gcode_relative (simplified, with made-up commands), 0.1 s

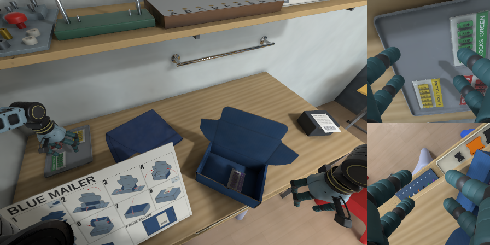R 360 -301 976, 0 0 -100, 1 100 0, 35, tips 19 -25 131, 19 25 131, -19 26 131, -19 -25 131. L 375 587 904, 2 0 -100, -45 89 -1, 60, tips 19 38 131, 19 -38 131, -19 -38 131, -19 38 131. Base. Camera 129 19 1496, 64 15 -75, 24 -97 0

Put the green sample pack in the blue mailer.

T1 G91 G1 X-0.1 Y0.4 Z0.2 A0.0 B0.0 C0.0 S34.1
T2 G91 G1 X-9.7 Y10.6 Z-1.3 A-0.3 B0.0 C2.2 S59.9
